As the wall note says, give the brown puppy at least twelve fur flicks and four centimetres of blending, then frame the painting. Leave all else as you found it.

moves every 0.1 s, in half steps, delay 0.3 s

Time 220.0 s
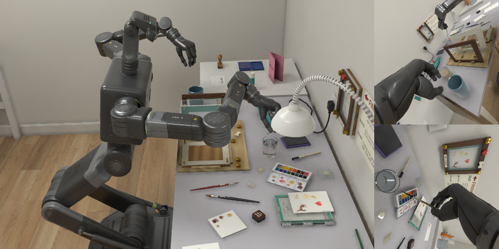C532 R567733609508572431600493505003t515536625i524553625m506555625r490540565l479539558e512703566 L488725755521596480430529565022t515472624i524435625m506435625r490459566l479461560e389700768

R434502384500514502500e435486404
R436500383500514502500e427500406
R436500381500514502500
R436500383498512500500
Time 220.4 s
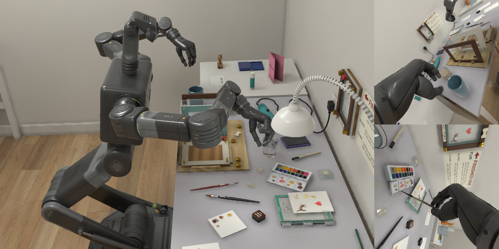C532 R555732588503572431600492497003t515536625i524553625m506555625r490540565l479539558e501690545 L487725755521596480430529565022t515472624i524435625m506435625r490459566l479461560e389701768

R437500385498512500500
R437498385500514500500
R434498384500514502500
R437498385500512500500
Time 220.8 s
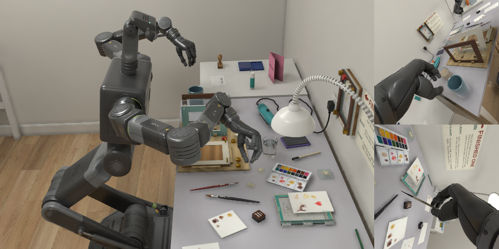C532 R541732564496572431599493487003t515536625i524553625m506555625r490540565l479539558e484692526 L487725755522596480430530565022t515472624i524435625m506435625r490459566l479461560e388700768

R437500387500512500500
R437500387498514500500
R437500385499514502500
R437500385500514502500e371538493
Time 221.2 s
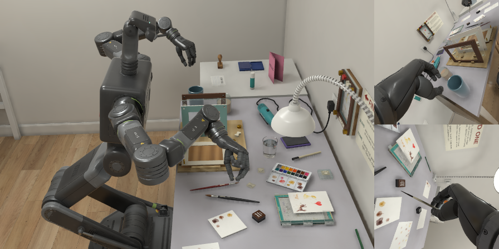C532 R525732537490572432597493478003t515536625i524553625m506555625r490540565l479539558e459697512 L487725755522596480430530565022t515472624i524435625m506435625r490459566l479461560e388700768

R438500383500514500500e377542502
R439500385498512500500e388544512 Le500506500
R439500389498512500500e399538517
R441514395500512500500e415530522
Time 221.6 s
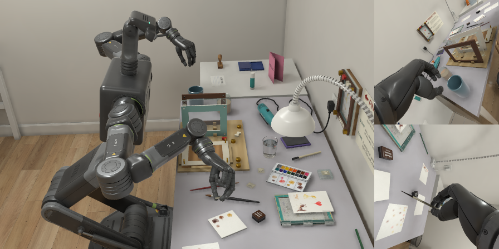C532 R510732513483572433595493468003t515536625i524553625m506555625r490540565l479539558e432704508 L487725754522596480430530565022t515472624i524435625m506435625r490459566l479461560e389700768

R447536405500510500500e425522523
R470568441498506500500e450512516
R489596480498504500500e475504508
R503610503500500500500e494500501 Le498494499
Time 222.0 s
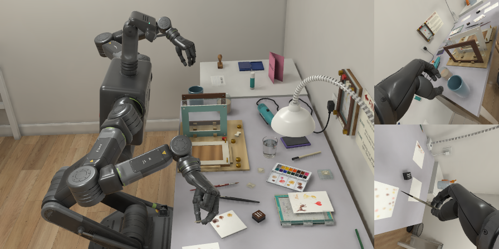C532 R496733490477572435591493460003t515536625i524553625m506555625r490540565l479539558e411712511 L487725754522596480430530565022t515472624i524435625m506435625r490459566l479461560e389701768

R504606507e503498497
R503572503
R500540500
R501512496
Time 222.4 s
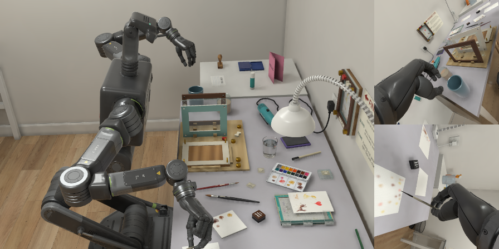C532 R492751483474572435590493457003t515536625i524553625m506555625r490540565l479539558e405714513 L487725754522596480430529565022t515472624i524435625m506435625r490459566l479461560e389701768

R501502496
R501498496
R499498496
R499498496
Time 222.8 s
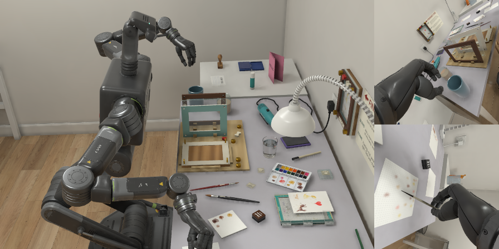C532 R492762483475572435590493457003t515536625i524553625m506555625r490540565l479539558e406713513 L487725754522596480430529565022t515472624i524435625m506435625r490459566l479461560e389700768

R501500496
R501500496
R501500496
R499498496
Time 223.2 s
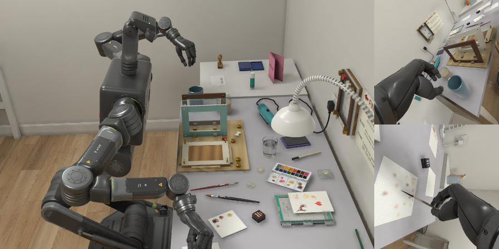C532 R492762482475572435590493457003t515536625i524553625m506555625r490540565l479539558e405713513 L487725754522596480430529565022t515472624i524435625m506435625r490459566l479461560e389700768

R499498496
R499490496
R501484498
R502488500
